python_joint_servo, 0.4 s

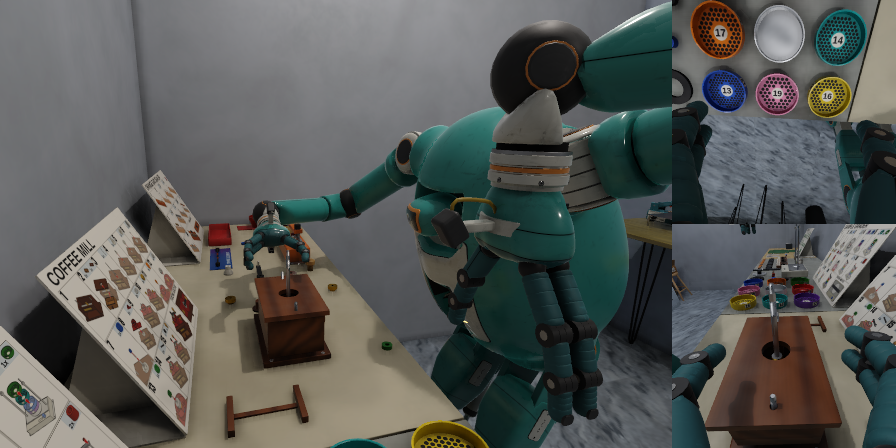R joints 31 59 -14 101 132 -65 8, 433 -165 157, 1 97 -22, 100 -1 2, 106, tips 0 -62 146, 12 61 147, -12 61 147. L joints 92 123 -66 132 -69 83 -58, 312 404 251, 0 0 -100, 0 -100 0, 126, tips 0 75 145, 12 -74 147, -12 -74 147. Torso joints 428. Base. Camera 553 665 442, -28 -93 -24, -96 29 2
right.servo_j([0.534, 1.024, -0.240, 1.766, 2.312, -1.139, 0.148])
right.gripper.move(0.106)
right.move_thumb(0.000, -0.062, 0.146)
right.move_index(0.012, 0.061, 0.147)
right.move_middle(-0.012, 0.061, 0.147)
left.servo_j([1.598, 2.154, -1.153, 2.299, -1.197, 1.447, -1.013])
left.gripper.move(0.126)
left.move_thumb(0.000, 0.075, 0.145)
left.move_index(0.012, -0.074, 0.147)
left.move_middle(-0.012, -0.074, 0.147)
torso.move(0.428)
base.move(0.000, 0.000, 0.000)

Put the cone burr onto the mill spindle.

right.servo_j([0.656, 1.269, -0.274, 1.624, 2.146, -1.315, 0.208])
right.gripper.move(0.080)
right.move_thumb(0.000, -0.052, 0.146)
right.move_index(0.012, 0.043, 0.147)
right.move_middle(-0.012, 0.043, 0.147)
